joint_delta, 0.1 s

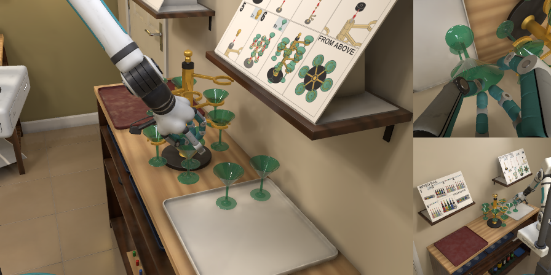R joints 30 27 114 60 37 -112, 601 -161 1080, 49 32 -81, 68 44 59, 13, tips 0 -6 146, 45 -15 147, 11 15 147, -11 15 147, -44 -15 147. Torso joints 808. Base. Camera 417 -1045 1587, 21 85 -49, 97 -23 4

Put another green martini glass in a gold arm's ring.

R479437562505499512501t500500500i494501499m501501501r499501501l506501499 B500500500
